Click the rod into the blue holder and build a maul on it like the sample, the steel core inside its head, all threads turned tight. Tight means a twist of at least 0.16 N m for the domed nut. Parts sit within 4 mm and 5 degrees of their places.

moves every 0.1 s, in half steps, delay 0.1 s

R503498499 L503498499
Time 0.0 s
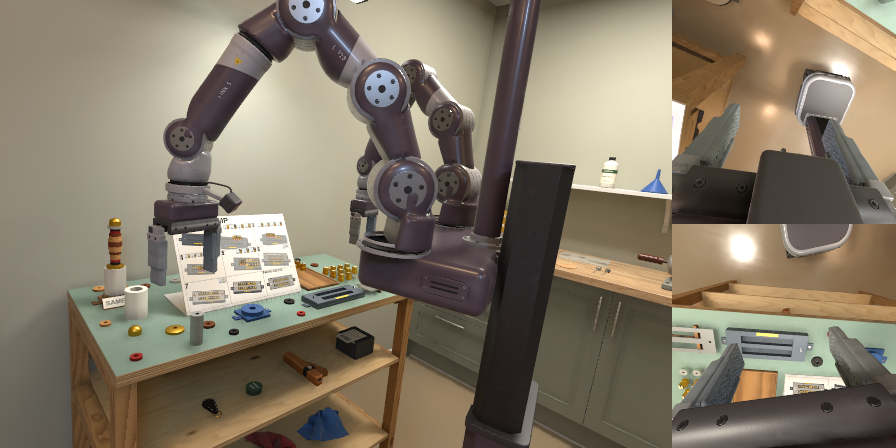C510 R525563542500600500448500415094e549443521 L439556410500600500552500585094e483445412

L512494507500498500500
L527488517498496499500
L546482529499494497500
L564476538499492497500
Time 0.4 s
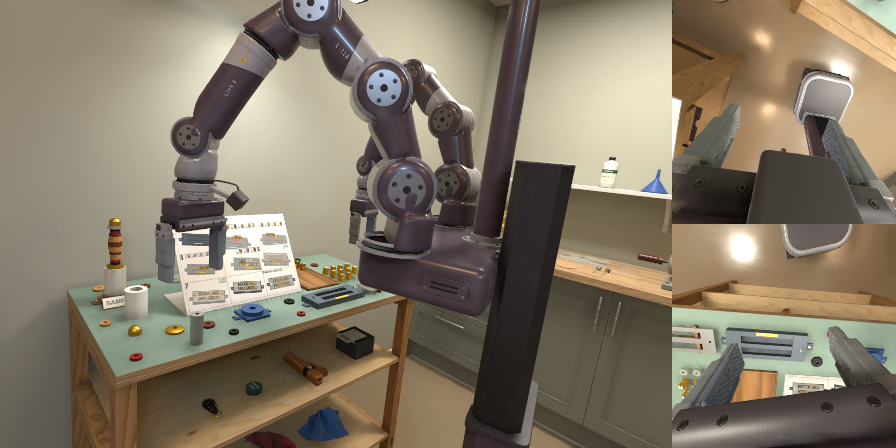C510 R525563542500600500448500415094e549443521 L442555412500600500551500586094e485444413

L576472545497490496500
L581470547497488496500
L583472548499488497500
L583474548499488497500
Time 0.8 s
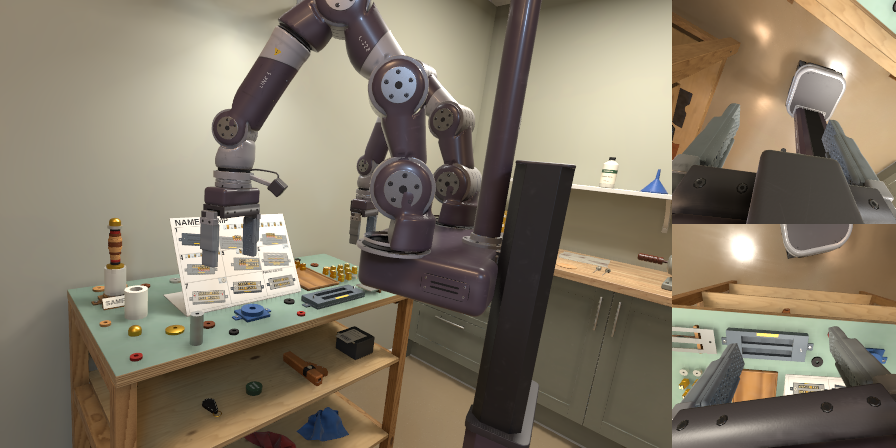C510 R525563542500600500447500415094e549443521 L458549422502600498544501590094e497438418

L579476544501490498500
L568480538502490501500
L554484531504492502500
L542488524504494500500
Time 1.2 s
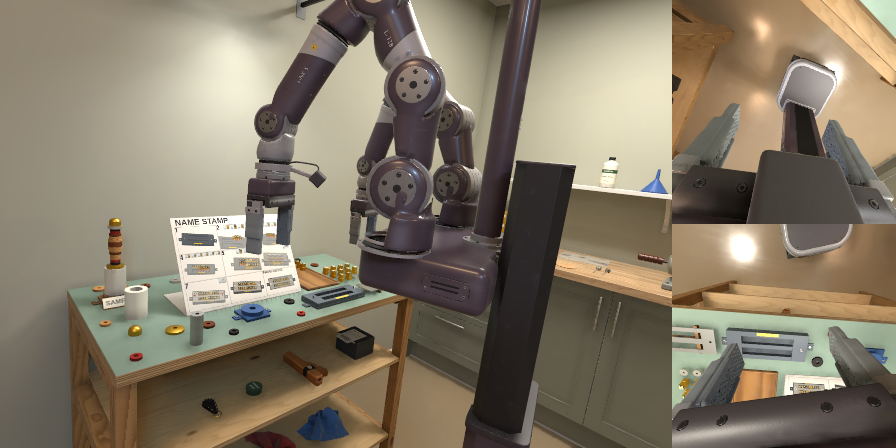C510 R525563542500600500447500415094e549443521 L473545431501600498537502593094e511433420

L526492516
L512496507503498499500
hold
hold
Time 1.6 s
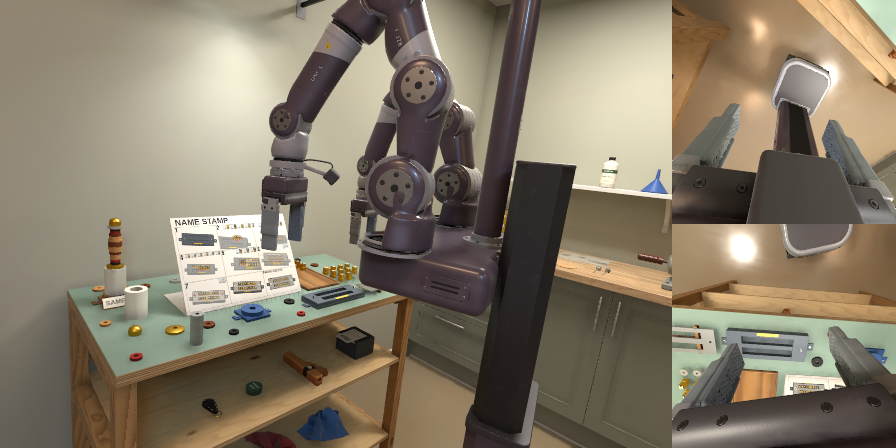C510 R525563542500600500448500415094e549443521 L477544434500600500535500594094e517432419

hold
hold
hold
R503498499 L503498499
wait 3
B500499502
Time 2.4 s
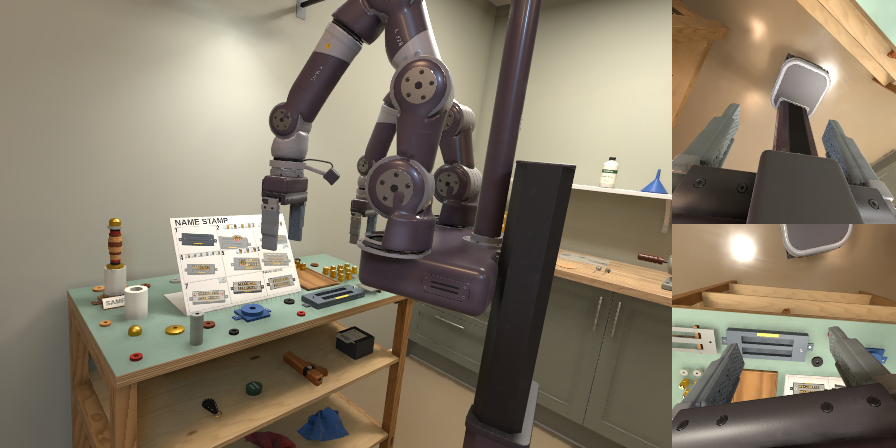C510 R525563542500600500447500415094e549443521 L477544434501600500535500594094e517432419

B500497508
B499494516
B499490524
B499486532
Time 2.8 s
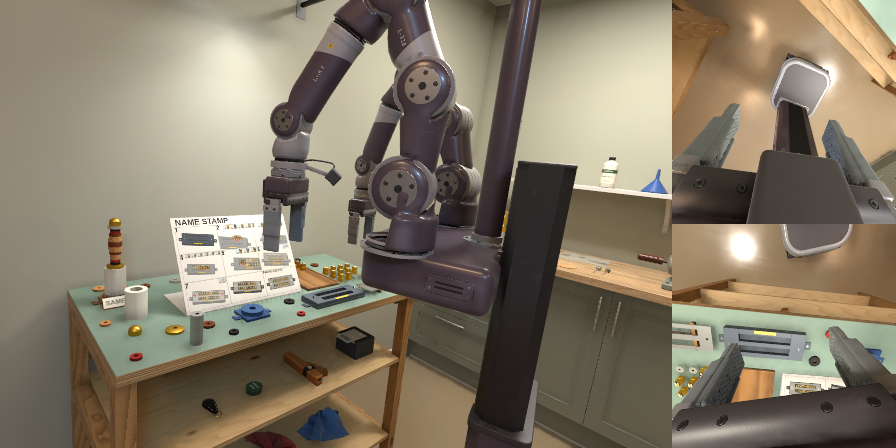C510 R523563542500600500450500413094e548443522 L478544432501600500532500595094e519432419

B499483540
B499481547
B499478555
B499475561
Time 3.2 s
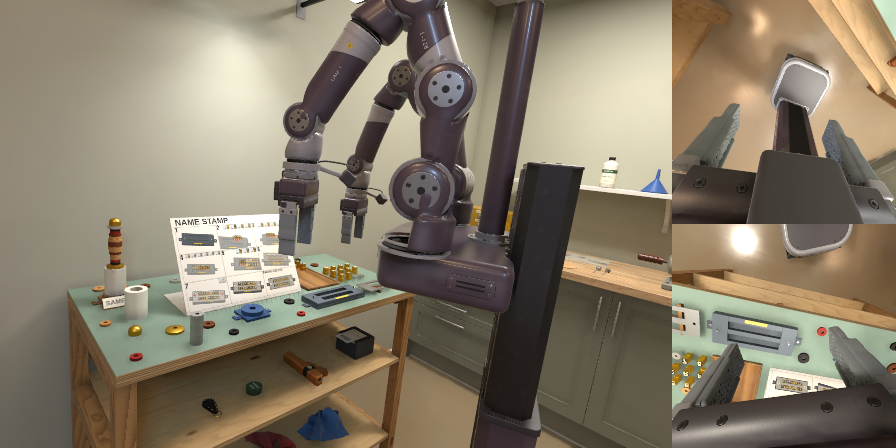C510 R516563542500600500461500408094e544443525 L485544428501600500520500598094e526432419

B499473567
B499471571
L502498501 B499469575
B499468578
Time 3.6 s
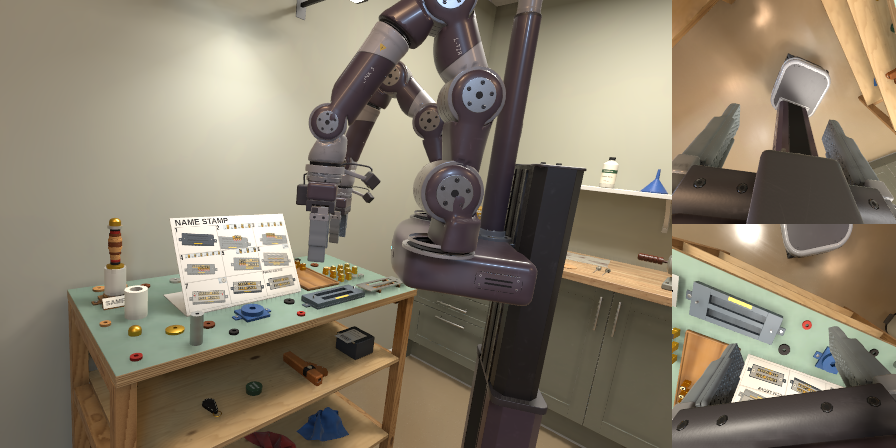C510 R504562540500600500480500402094e535443529 L497544422501600500500500600094e538432422

B500466582
B500465584
B499465586
B499465586
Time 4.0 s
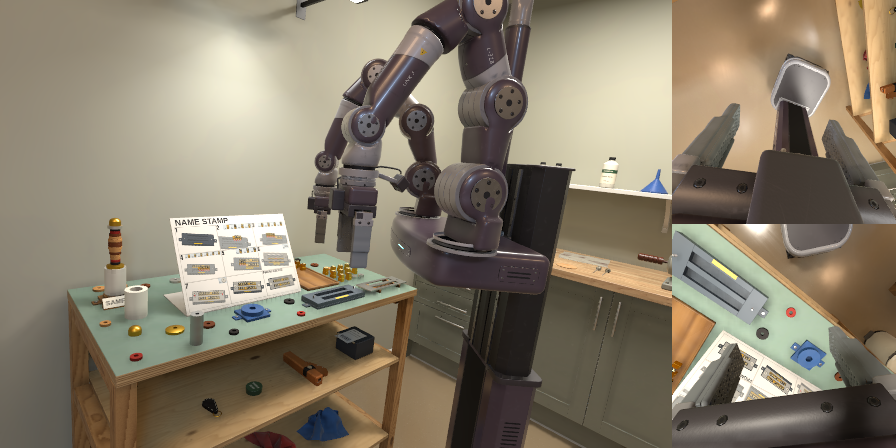C510 R491562535500600500505500400094e523443531 L512543418501600500476500597094e552432428

B500465586
B500465584
B499466583
B499468579
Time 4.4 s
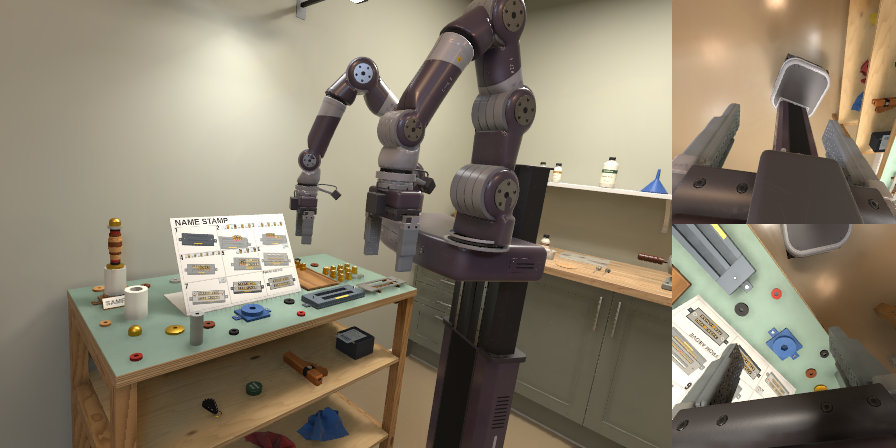C510 R479562526500600500529500404094e511443530 L528543419500600501452500588094e564432438

B499469576
B499470572
B499473567
B499475561
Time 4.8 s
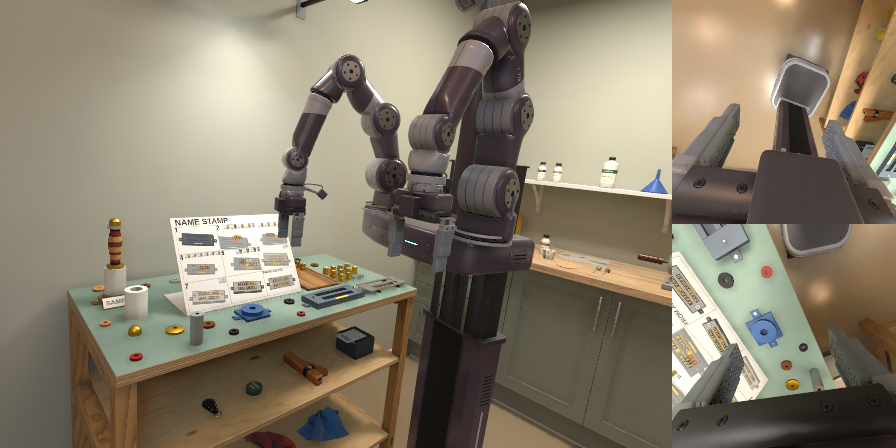C510 R470563516500600500550500413094e501443528 L542543422500600501434500575094e573432449

B499478554
B499480548
B499483541
B499486534
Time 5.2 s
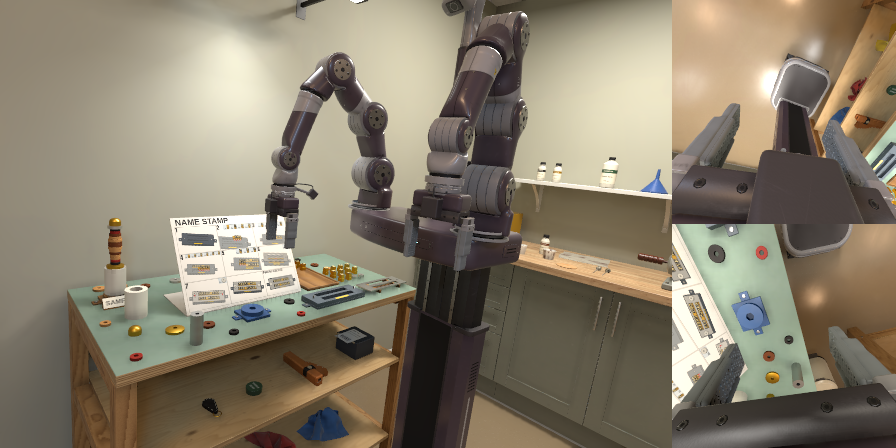C510 R465563508500600500562500422094e494443524 L551543426500600501423500564094e578432458

B500490525
B500493517
B500497509
hold
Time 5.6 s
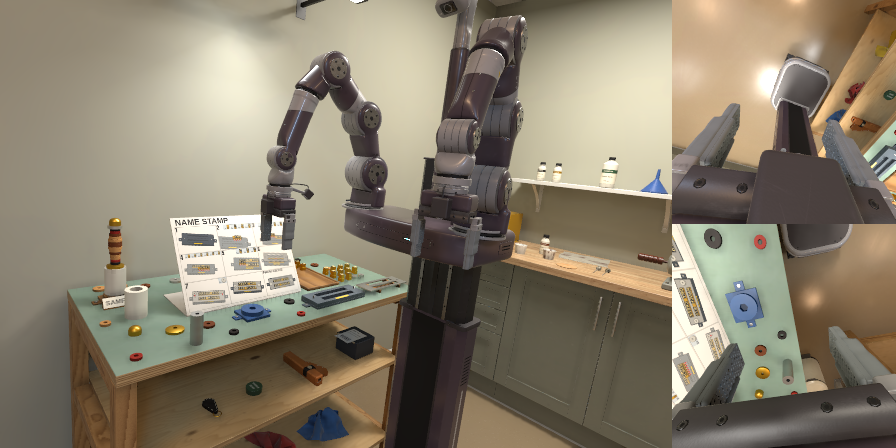C510 R463563505500600500568500426094e490443522 L554543429500600501419500559094e580432463

hold
hold
hold
hold
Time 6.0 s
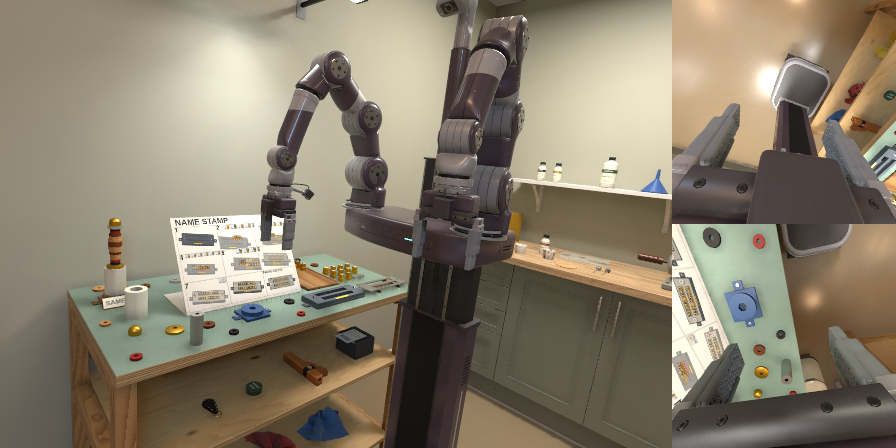C510 R464563504500600500568500426094e490443521 L555544428500600501419500559094e580432463

R486498513500492500460
R468494526500484500460
R451490537501476503460
R435488545500470504481
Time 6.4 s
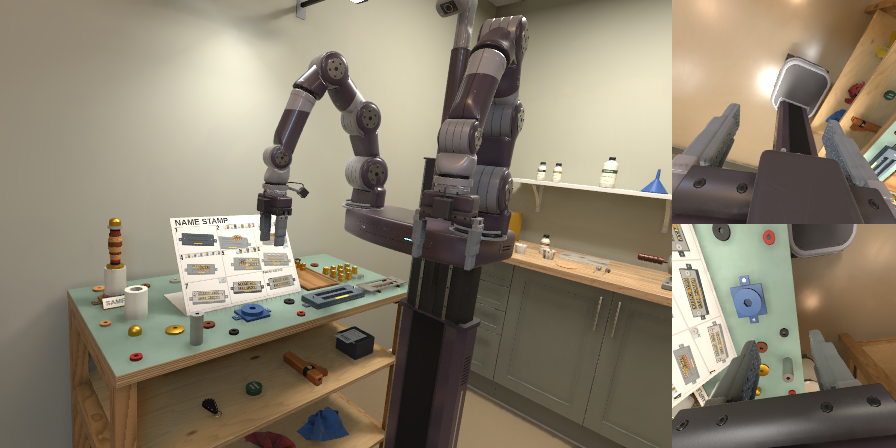C510 R459562508500600500573500432054e489443523 L555543428500600501419500559094e580432463

R425486553502466505500
R418482556503464508500
R416478560502464510500
R416476564503464511500
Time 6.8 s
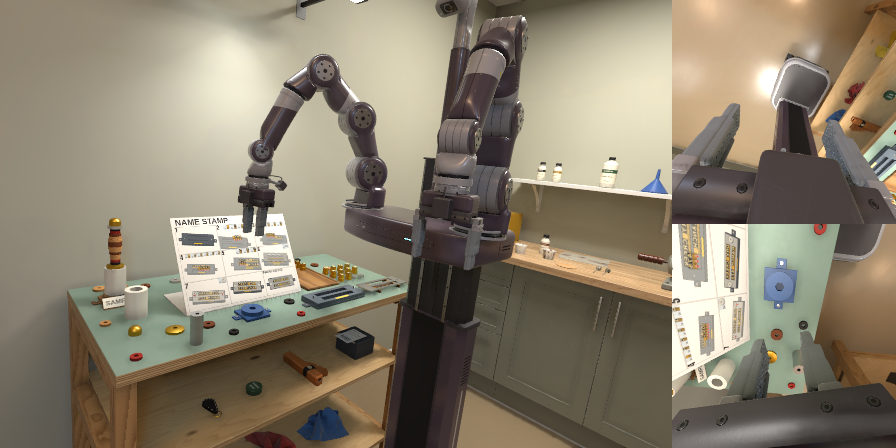C510 R443559518496600499588503452036e484444529 L555543428500600501419500559094e580432463

R418476570505464512500
R421476573508464511500
R423474577510466512500
R428476580511468510500
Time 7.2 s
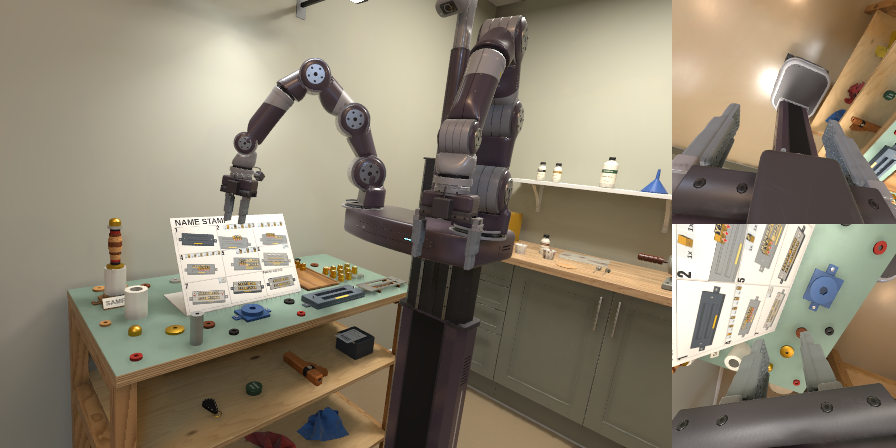C510 R426554533489599501597511476036e479445537 L555543428500600501419500559094e580432463

R433476584511466508500
R438478587514466507500
R442482594514466507500
R447488596515468506500
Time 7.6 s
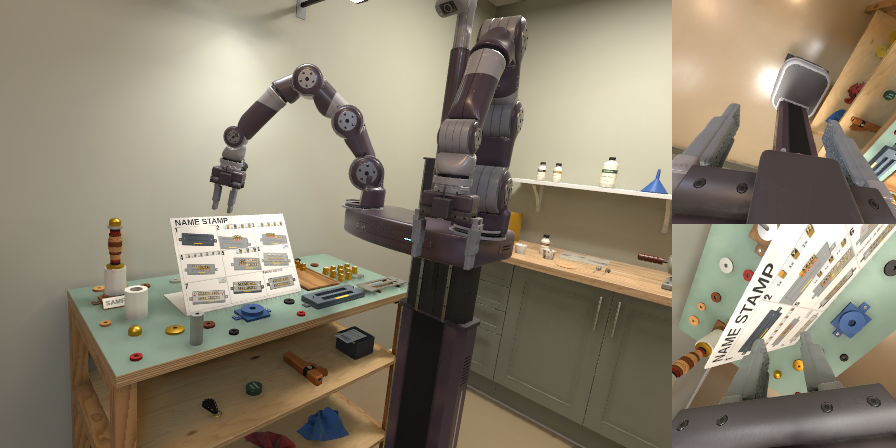C510 R411550551484599505599516501036e475447544 L555543429500600501419500559094e580432463

R454494600517468502500
R462500602519466499500
R469512601516466495500
R477522599515468492500
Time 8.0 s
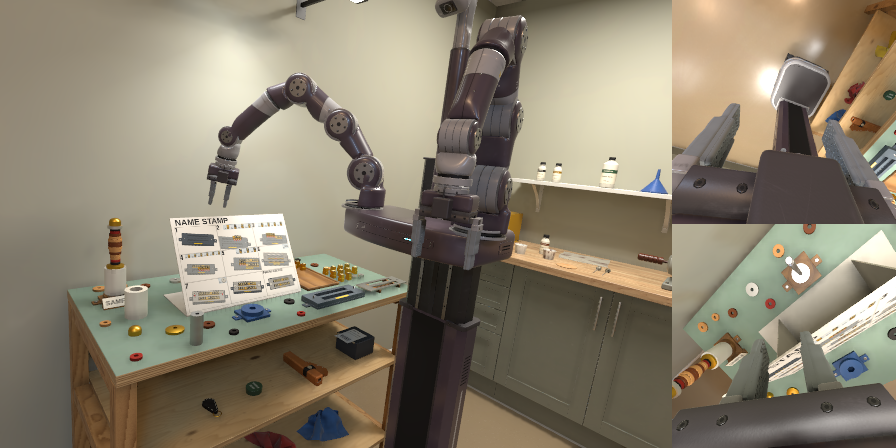C510 R402549572482598511595514527036e469452553 L555543429500600501419500559094e580432463

R489534589515472490500
R498540576513476489500
R502536556510482489500
R506528535506488492500
